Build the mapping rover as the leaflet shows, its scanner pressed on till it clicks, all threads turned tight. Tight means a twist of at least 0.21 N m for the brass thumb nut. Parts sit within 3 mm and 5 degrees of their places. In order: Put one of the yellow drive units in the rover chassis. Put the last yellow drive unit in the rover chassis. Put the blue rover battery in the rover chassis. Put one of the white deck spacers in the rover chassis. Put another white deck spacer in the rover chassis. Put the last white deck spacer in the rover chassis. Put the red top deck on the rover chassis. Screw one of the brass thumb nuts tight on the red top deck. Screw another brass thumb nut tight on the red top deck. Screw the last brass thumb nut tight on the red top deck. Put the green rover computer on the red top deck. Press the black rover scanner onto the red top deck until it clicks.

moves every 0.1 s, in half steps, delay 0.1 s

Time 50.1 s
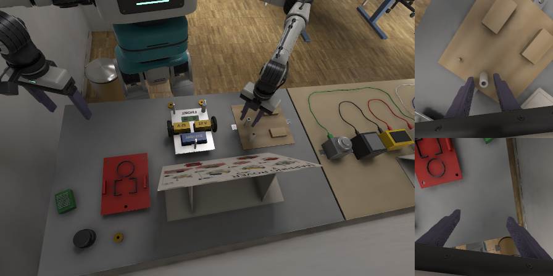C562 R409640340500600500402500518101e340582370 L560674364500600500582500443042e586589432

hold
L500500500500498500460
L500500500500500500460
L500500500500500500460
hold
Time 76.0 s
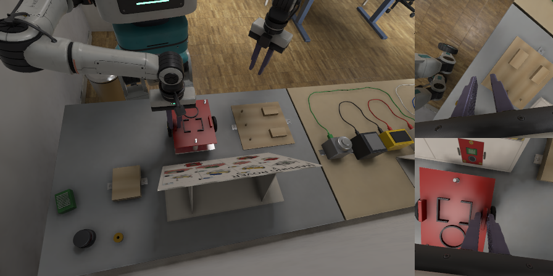C562 R487659345500600500402500482019e413579339 L562640402500600500581500442029e591583471

hold
R500488500 L493510500500496500500
R500464500 L481528496500490500500
R483448496500502500500 L461542491500482500505
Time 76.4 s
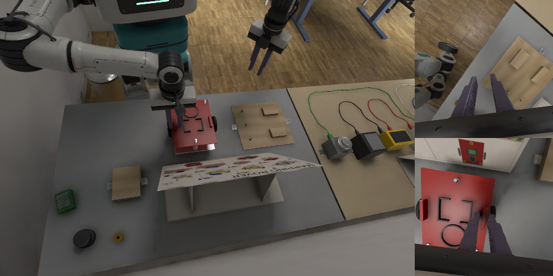C562 R488655345500600500402500482019e413577340 L560643401500600500583500445029e591583470

R454446491500506500500 L439546486500472500500
R427452485500512500500 L424544481500466500509e501488438
R412460480500514500500 L422538481500464500500
R406468481501514502500 L422534481500464500514
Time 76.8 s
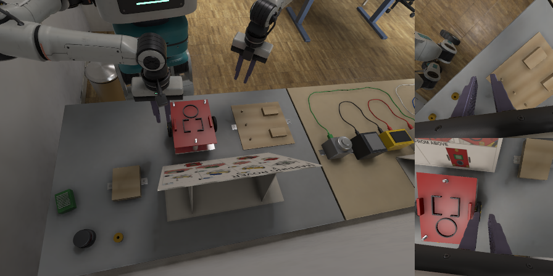C562 R473644342500600499401500489019e398572340 L545652398501600500594499466038e591581457

R405474480501514502500 L420534482498464501500
R405480480501516502500e407494521 L420534482499462503504
R406484481501516502500e414496525 L420534482499462503500
R417492484501512502500e426504525 L422538481498462501504
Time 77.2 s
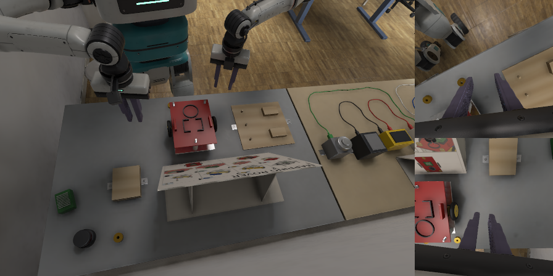C562 R453639337500600500400500501019e377571344 L528660394500600500600500493047e588582437

R437504486501510502500e445510521 L423542482500464500500
R461508491 L434544485501470502500
R483506496 L453544489499478503500
L472534494498486501500
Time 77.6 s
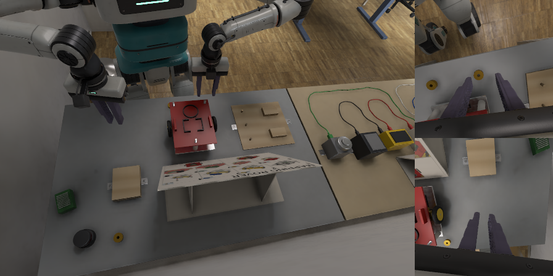C562 R443640335500600500400500505019e369573348 L513670390500600501599499516051e580586420

L491516496498494501500
L499504498
hold
hold
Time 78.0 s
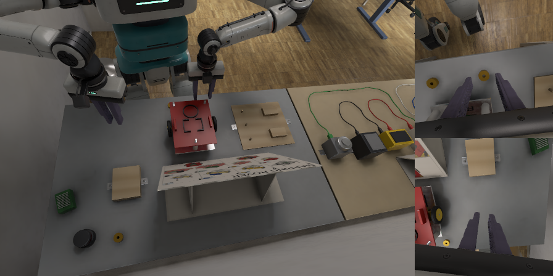C562 R443640335500600500400500505019e369573347 L512672390500600500598500518051e579588419

L502516499
L501532497
L499538498e496514493
L500536500
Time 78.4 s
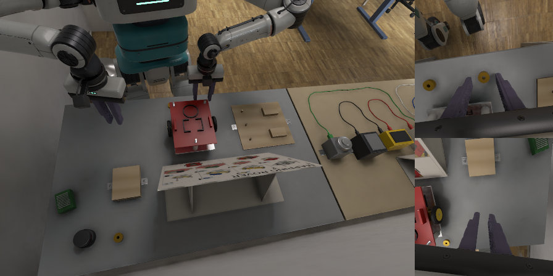C562 R443640335500600500400500505019e369573347 L512677390500600500598500518051e579590418

R500500500 L500530500
L500522500
hold
hold
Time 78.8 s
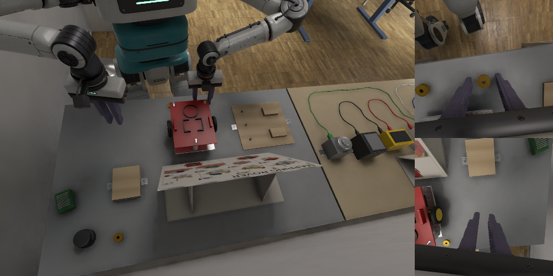C562 R443640335500600500400500505019e369573347 L512682390500600500598500518051e578593417

hold
L500500500500500500460
L500500500500500500460
L500500500500500500460
hold
L500500500500500500467
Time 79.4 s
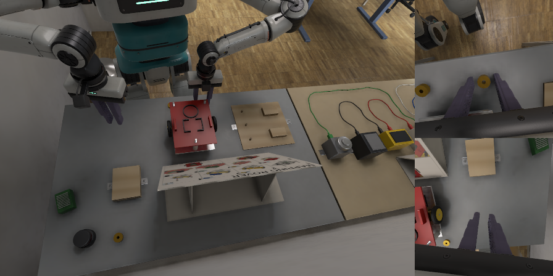C562 R443640335500600500400500505019e369573347 L512682390500600500598500518027e578593417

hold
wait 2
L500476500
L501448497500498500500
L500424496500490500500
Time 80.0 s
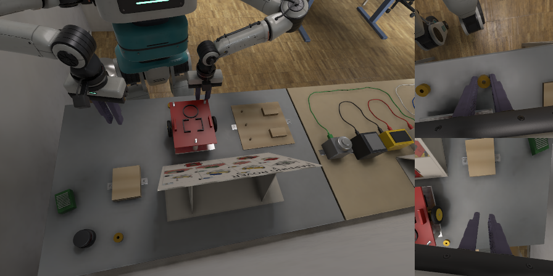C562 R443640335500600500400500505019e369573347 L512680389500600500598500518026e579592418

L501410490500478500500
L501404483502460499500e497442502
L502410477502444499500
L504426472502434499500
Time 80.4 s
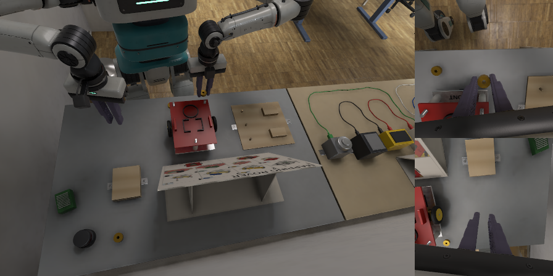C562 R443640335500600500400500505019e369573347 L512659387500600500591500540026e579579419

L503444467500428500500
L503462467500426500500
L503476467500428500500
L501490468500428500500e492486491
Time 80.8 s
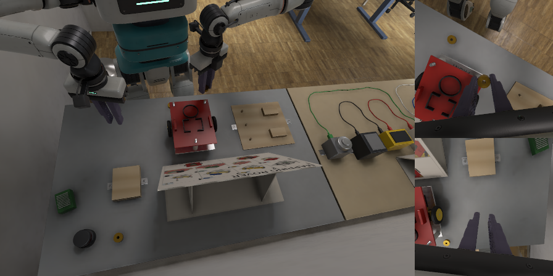C562 R443640335500600500400500505019e369573347 L513648380500600501557499582026e577574418

L501502468498430501500e492492491
L503516475497442499500e495500492
L504526483499460498500
L501518490500480500500
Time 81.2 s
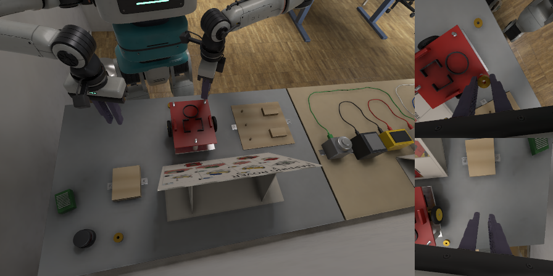C562 R443640335500600500400500505019e369573347 L514650374500600500513500599026e575574415

hold
hold
hold
L500510500500500500500
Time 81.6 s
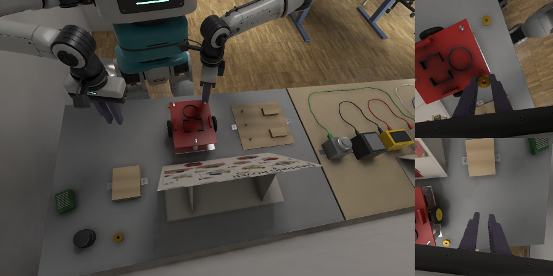C562 R443640335500600500400500505019e369573347 L514651373500600500508500600026e575574415

L500518500
L500518500
L500512500
L500508500
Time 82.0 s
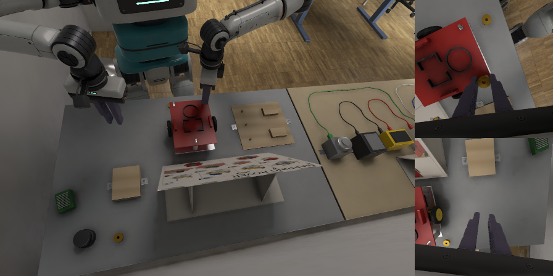C562 R443640335500600500400500505019e369573347 L514654373500600500508500600026e575576415

L500506500
L500504500
L500504500
hold
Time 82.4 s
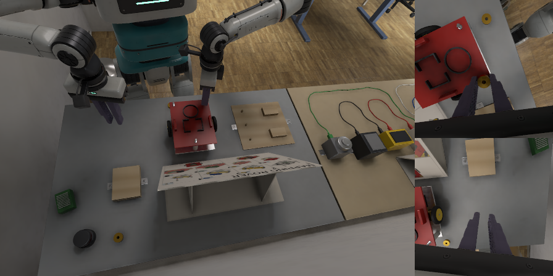C562 R443640335500600500400500505019e369573347 L514655373500600500508500600026e575577415

hold
hold
L500506500
L500512500
hold
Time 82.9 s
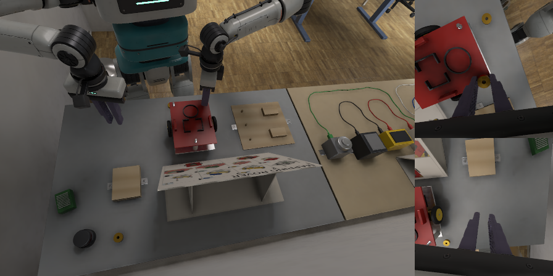C562 R443640335500600500400500505019e369573347 L514657373500600500508500600026e575578414

L500502500500508500500
L500502500500548500500
L500502500500592500500e500502500
L500502500500614500500
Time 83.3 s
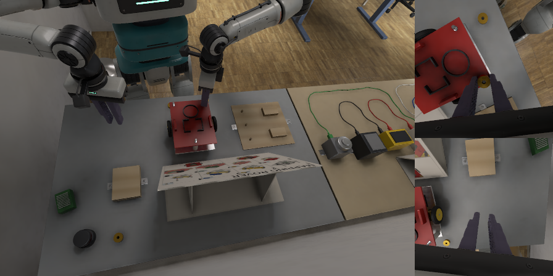C562 R443640335500600500400500505019e369573347 L514657373500600500532500595026e575578414

L500502500500618500500
L500502500500618500500e503506501
L500502500500618500500
L500502500500618500500e500500500
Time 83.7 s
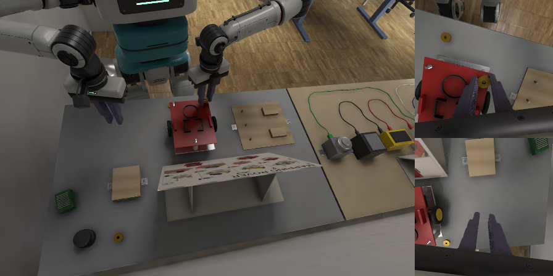C562 R443640335500600500400500505019e369573347 L514657373500600500594500535026e576579414

L500502500500618500500
L500502500500618500500
L500502500500616500500
L500502500500616500500e500502500
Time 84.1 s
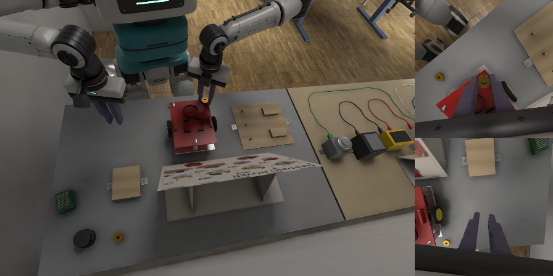C562 R443640335500600500400500505019e369573347 L514657373500600500586500450026e576581414

L500502500500616500500
L500502500500616500500
L500502500500618500500
L500502500500618500500e500502500
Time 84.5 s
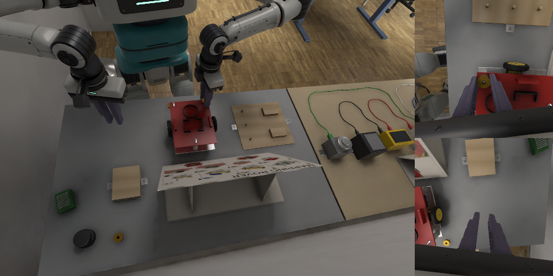C562 R443640335500600500400500505019e369573347 L514657373500600500516500401026e576582415

L500502500500616500500
L500502500500616500500
L500502500500618500500e500502500
L500502500500618500500
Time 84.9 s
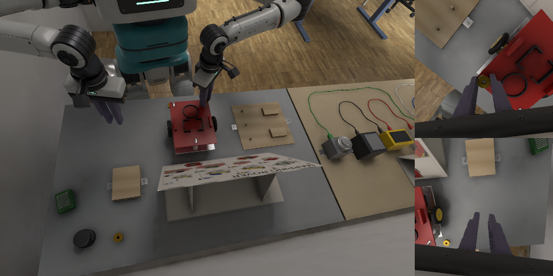C562 R443640335500600500400500505019e369573347 L514657373500600500442500418026e576582415

L500502500500616500500
L500502500500616500500e500502500
L500502500500618500500
L500502500500618500500
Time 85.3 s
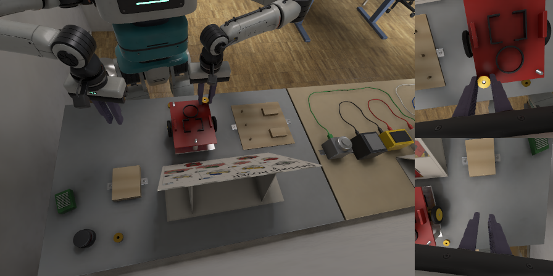C562 R443640335500600500400500505019e369573347 L514657373500600500400500504026e576583415

L500502500500608500500
L500502500500566500500
L500502500500524500500e500498500
hold
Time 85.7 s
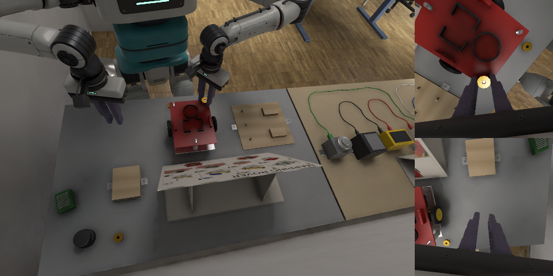C562 R443640335500600500400500505019e369573347 L514657373500600500422500562026e576584415

hold
L500502500500498500510
hold
hold
hold
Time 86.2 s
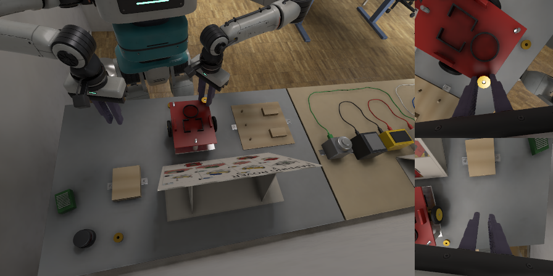C562 R443640335500600500400500505019e369573347 L514657373500600500422500563034e576583415

L500500500500492500500
L500500500500454500500
L500500500500414500500e496494498
L500500500500394500500
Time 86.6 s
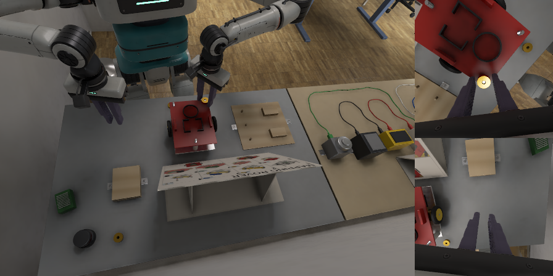C562 R443640335500600500400500505019e369573347 L514658373500600500409500542036e576583415

L500500500500392500500
L502500499500392500500
L502500499500390500500e496492498
L500500500502390499500
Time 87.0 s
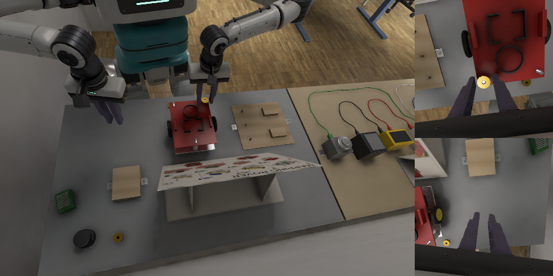C562 R443640335500600500400500505019e369573347 L514658373500600500404500473036e576583415

L500500500502392499500
L500500500500392500500
L500500500499390498500e500494500
L500500500499390498500
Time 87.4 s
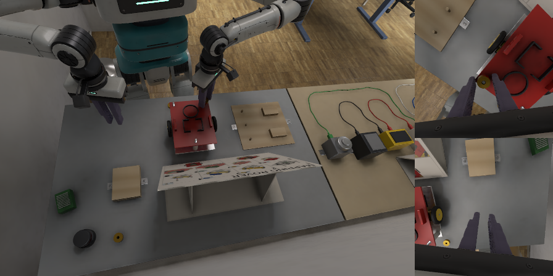C562 R443640335500600500400500505019e369573347 L514658373500600500465500406036e576582414

L500498500500392500500
L500500500500392500500e501492502
L500500500500392500500
L498500501500392500500
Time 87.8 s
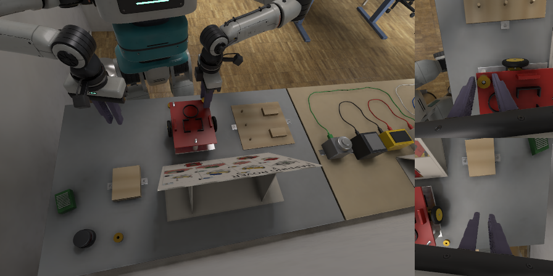C562 R443640335500600500400500505019e369573347 L514658373500600500545500411036e576581414

L498500501500390500500
L500500500500390500500e500494500
L500500500500392500500
L500500500500392500500e501492502
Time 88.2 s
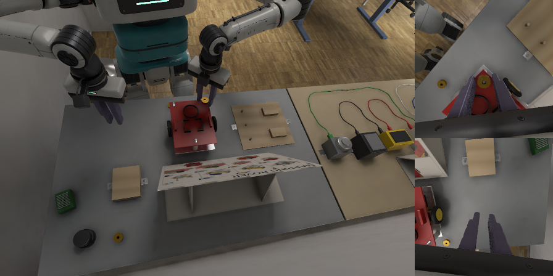C562 R443640335500600500400500505019e369573347 L514658373500600500596499473036e576580414

L500500500501392502500
L500500500500390500500
L500500500500390500500e501492502
L500500500500392500500
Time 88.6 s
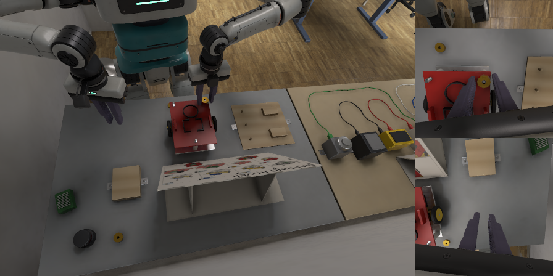C562 R443640335500600500400500505019e369573347 L514658373500600500585500552036e575579414

L500500500500392500500
L500500500500392500500e501494502
L500500500500398500464
L500500500500436500500
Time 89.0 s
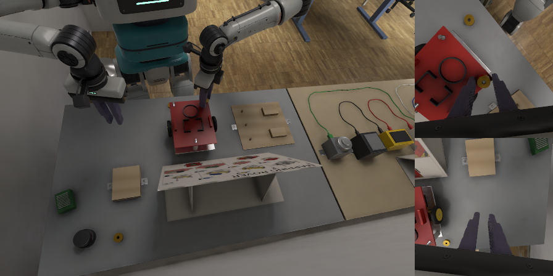C562 R443640335500600500400500505019e369573347 L514658373500600500530500595036e575578414

L500500500500478500500
hold
hold
hold
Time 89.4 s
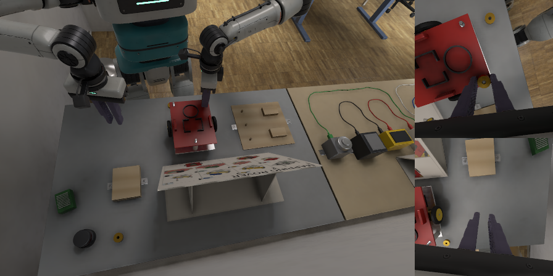C562 R443640335500600500400500505019e369573347 L514658373500600500502500600027e575578414

L500500500500508500500
L500500500500546500500
L500500500500588500500e500500500
L500500500500606500500
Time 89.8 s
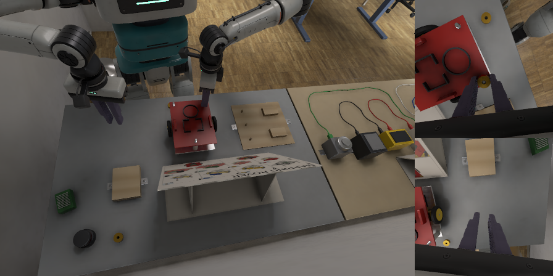C562 R443640335500600500400500505019e369573347 L514658373500600500526500597027e575578414

L500500500500608500500
L500500500500608500500
L500500500500608500500e500502500
L500500500500610500500
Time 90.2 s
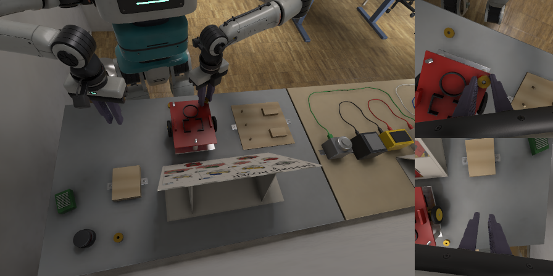C562 R443640335500600500400500505019e369573347 L514658373500600500588500547027e576579414

L500500500500610500500
L500500500501608502500e500502500
L500500500500608500500
L500500500500610500500
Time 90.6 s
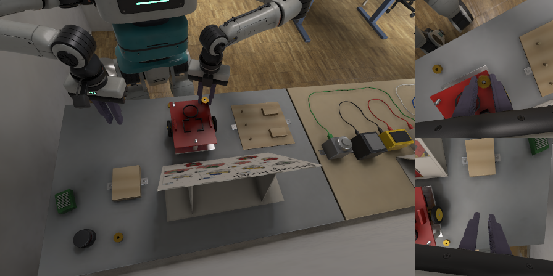C562 R443640335500600500400500505019e369573347 L514658373500600500595500467027e576580414

L500500500500610500500
L500500500500610500500e500500500
L500500500500608500500
L500500500500608500500
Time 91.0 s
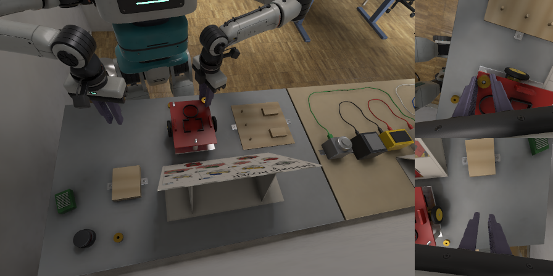C562 R443640335500600500400500505019e369573347 L514658373500600500540500408027e576581414

L500500500500610500500
L500500500500610500500e500502500
L500500500500608500500
L500500500500608500500
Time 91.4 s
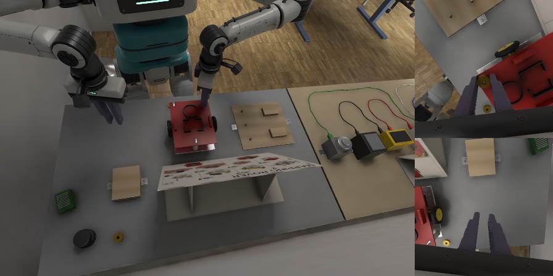C562 R443640335500600500400500505019e369573347 L514658373500600500459500409027e576582414

L500500500500610500500e500500500
L500500500500610500500
L500500500500610500500
L500500500500608500500e500502500
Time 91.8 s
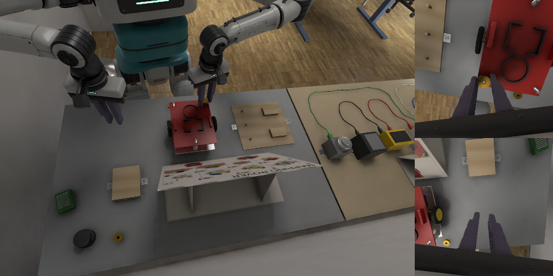C562 R443640335500600500400500505019e369573347 L514658373500600500405500468027e576583415

L500500500500608500500
L500500500500610500500
L500500500500602500500e500502500
L500500500500564500500
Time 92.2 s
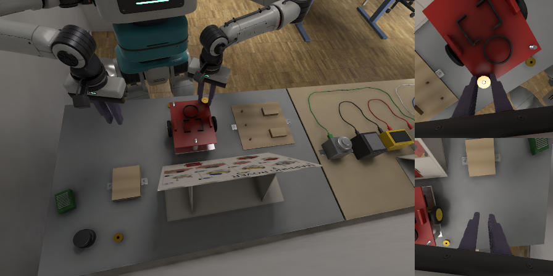C562 R443640335500600500400500505019e369573347 L514658373500600500412500548027e576584415

hold
hold
hold
L500500500500500500510
L500500500500500500509
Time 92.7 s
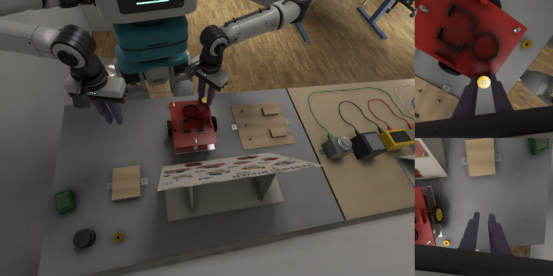C562 R443640335500600500400500505019e369573347 L514658373500600500422500563027e576583415

hold
hold
hold
hold
L500500500500474500500
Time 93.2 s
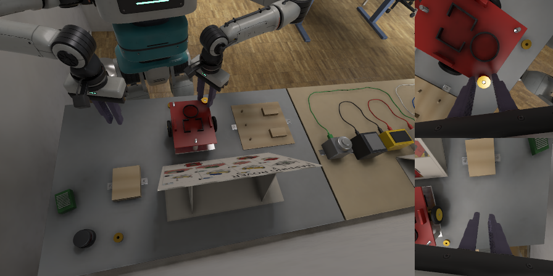C562 R443640335500600500400500505019e369573347 L514658373500600500422500563036e576583415

L500500500500428500500
L500500500500396500500e496494498
L500500500500388500500
L500500500500386500500
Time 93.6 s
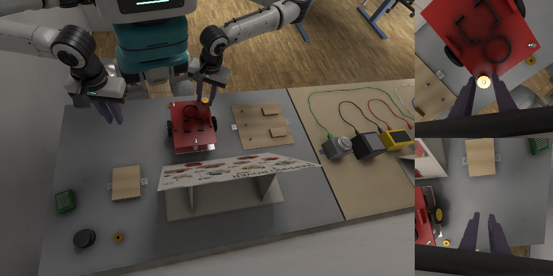C562 R443640335500600500400500505019e369573347 L514658373500600500401500511036e576583415

L500500500500384500500e500494500
L500500500500386500500
L500500500500386500500
L500500500500386500500e496496498
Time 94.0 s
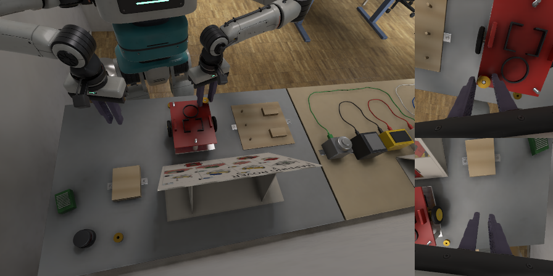C562 R443640335500600500400500505019e369573347 L514658373500600500427500431036e576582415

L500500500500386500500
L500498500500386500500
L500500500500384500500e500494500
L500500500500384500500
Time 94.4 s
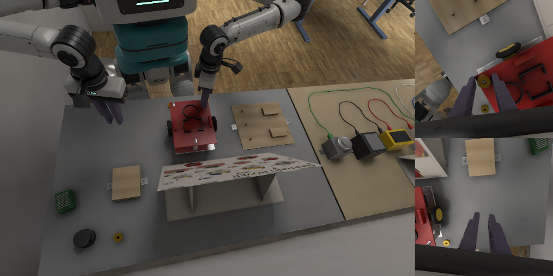C562 R443640335500600500400500505019e369573347 L514658373500600500506500400036e576581415

L500500500500386500500
L500500500500386500500e500496500
L500500500501386502500
L500500500501386502500e497492499
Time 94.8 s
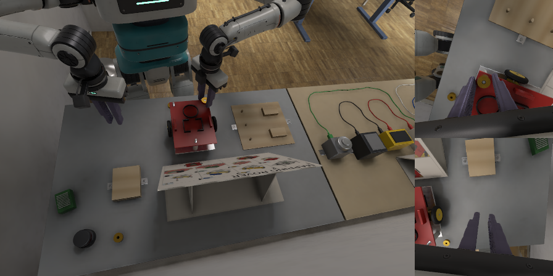C562 R443640335500600500400500505019e369573347 L514658373500600499580500440036e576581415

L500500500502386499500
L500500500500386500500
L500500500500386500500
L501500502500386500500e501492502
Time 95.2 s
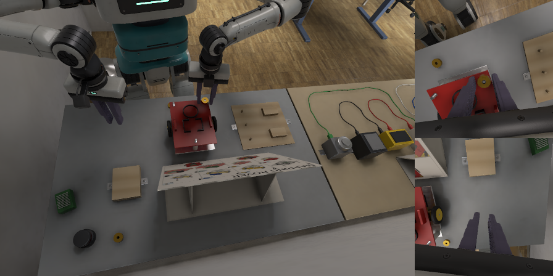C562 R443640335500600500400500505019e369573347 L514658373500600500598500522036e576580414

L500500500500386500500
L500500500500386500500
L500500500500384500500e501494502
L500500500500410500464
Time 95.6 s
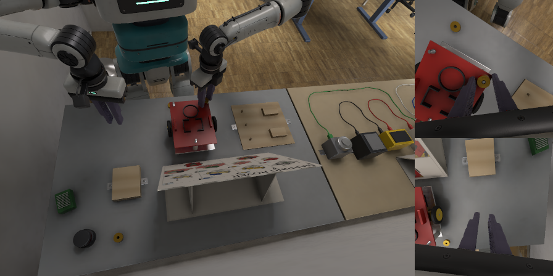C562 R443640335500600500400500505019e369573347 L514658373500600500546500589036e575578414

L497500499500458500500
L500500500
hold
hold
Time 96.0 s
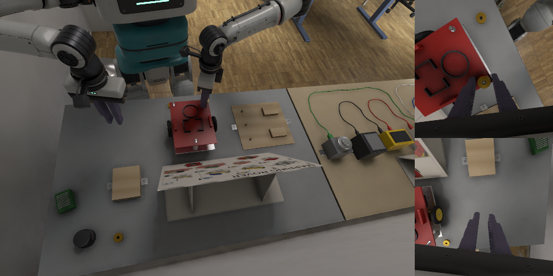C562 R443640335500600500400500505019e369573347 L514658373500600500518500598027e575578414

L500500500
L500500500500526500500
L500500500500572500500
L500500500500604500500e500500500
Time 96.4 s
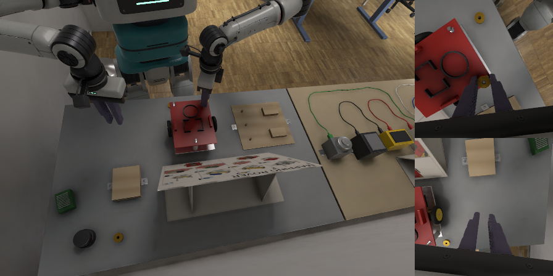C562 R443640335500600500400500505019e369573347 L514658373500600500526500597026e575578414

L500500500500614500500
L500500500500614500500
L500500500501614502500
L500500500500614500500e500502500
